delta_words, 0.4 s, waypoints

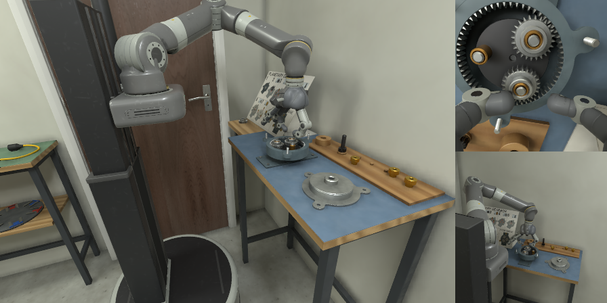R 216 294 786, -2 100 5, -47 -5 88, 34, tips 0 -30 158, 30 125 157, 0 28 160, -30 125 157. Camera 372, -3 41 91, 100 7 0

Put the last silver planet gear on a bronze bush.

R left 31 up 4 away 91 ccw 27t500500500i500500500m500500500r500500500
